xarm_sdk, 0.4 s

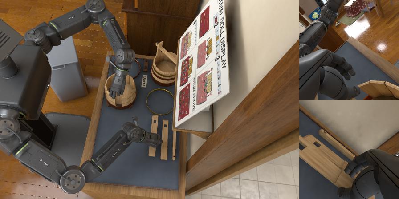R 633 -101 52, 7 6 -100, 100 -1 7, 26, tips 13 20 104, 20 59 105, 5 59 105, -8 34 51, -18 33 46. L 419 87 164, -11 -4 -99, 14 99 -6, 20, tips 13 -23 105, 20 -56 105, 6 -56 106, -9 -33 54, -18 -33 48. Base. Camera 571 -463 1183, 2 46 -89, 99 8 6
right.set_servo_cartesian([632.9, -101.0, 51.9, 176.2, -3.6, 89.8])
right.set_gripper_position(274)
right.move_thumb(12.7, 20.1, 104.4)
right.move_index(19.6, 58.7, 105.3)
right.move_middle(4.8, 58.8, 105.4)
right.move_ring(-8.3, 33.6, 51.0)
right.move_little(-17.6, 33.0, 45.7)
left.set_servo_cartesian([419.4, 86.6, 164.3, -176.6, -5.9, 171.4])
left.set_gripper_position(212)
left.move_thumb(13.1, -23.0, 104.7)
left.move_index(20.1, -55.6, 105.2)
left.move_middle(5.7, -55.9, 105.7)
left.move_ring(-8.5, -33.4, 54.1)
left.move_little(-18.2, -32.8, 48.4)
base.move(0.0, 0.0, 0.0)

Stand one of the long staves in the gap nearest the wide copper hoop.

right.set_servo_cartesian([578.6, -74.9, 117.6, 154.8, -25.3, 94.3])
right.set_gripper_position(116)
right.move_thumb(13.6, 32.3, 101.2)
right.move_index(19.1, 52.7, 103.8)
right.move_middle(5.1, 54.4, 103.9)
right.move_ring(-8.3, 33.6, 49.3)
right.move_little(-17.7, 33.5, 43.7)
left.set_servo_cartesian([446.0, 84.7, 186.0, -179.4, -18.3, 203.2])
left.move_thumb(12.1, -23.1, 104.7)
left.move_index(20.1, -55.2, 105.2)
left.move_middle(5.7, -55.1, 105.7)
left.move_ring(-8.6, -33.9, 55.3)
left.move_little(-17.3, -32.5, 49.7)
base.move(-0.2, 0.1, 0.0)
